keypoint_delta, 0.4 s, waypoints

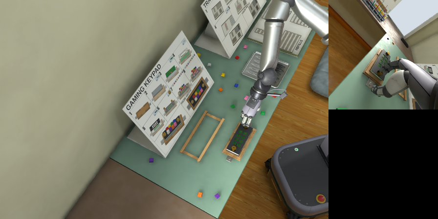R 220 1262 707, 0 100 0, -64 0 -77, 40, tips 12 13 104, 20 66 105, 6 65 105, -8 34 55. Base. Camera 1312, -9 85 52, 99 10 0

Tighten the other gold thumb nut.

R509509485526499465476500537i500500500m500500500r500500500 B500500500
